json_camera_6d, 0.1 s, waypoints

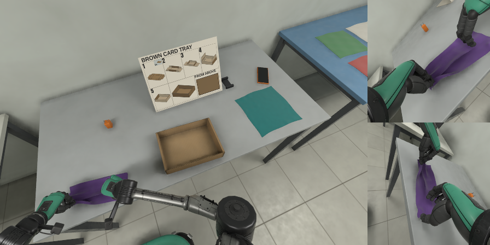R -280 301 722, 1 50 86, -94 -28 18, 46, tips 15 16 125, 21 77 125, 4 78 125, -13 77 122, -27 80 109. L -468 338 708, 4 49 87, 7 87 -49, 0, tips 15 -46 124, 22 -51 126, 4 -48 125, -13 -47 121, -28 -49 109. Base. Camera 1601, -4 -51 -86
{"right": {"position": [-0.280, 0.301, 0.722], "rotation": [-0.327, 0.819, -0.471, -0.945, -0.276, 0.176], "gripper": 0.046, "thumb": [0.015, 0.016, 0.125], "index": [0.021, 0.077, 0.125], "middle": [0.004, 0.078, 0.125], "ring": [-0.013, 0.077, 0.122], "little": [-0.027, 0.080, 0.109]}, "left": {"position": [-0.468, 0.338, 0.708], "rotation": [0.996, -0.084, 0.000, 0.073, 0.868, -0.491], "gripper": 0.000, "thumb": [0.015, -0.046, 0.124], "index": [0.022, -0.051, 0.126], "middle": [0.004, -0.048, 0.125], "ring": [-0.013, -0.047, 0.121], "little": [-0.028, -0.049, 0.109]}, "base": [0.000, 0.000, 0.000]}

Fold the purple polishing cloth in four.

{"right": {"position": [-0.282, 0.304, 0.721], "rotation": [-0.062, 0.860, -0.506, -0.998, -0.048, 0.041], "gripper": 0.046, "thumb": [0.015, 0.016, 0.125], "index": [0.022, 0.078, 0.126], "middle": [0.004, 0.078, 0.126], "ring": [-0.013, 0.077, 0.121], "little": [-0.028, 0.080, 0.109]}, "left": {"position": [-0.468, 0.337, 0.708], "rotation": [0.997, -0.084, 0.000, 0.073, 0.868, -0.491], "gripper": 0.000, "thumb": [0.021, -0.086, 0.098], "index": [0.018, -0.025, 0.112], "middle": [0.006, -0.035, 0.118], "ring": [-0.013, -0.047, 0.122], "little": [-0.028, -0.049, 0.109]}, "base": [0.000, 0.000, 0.000]}
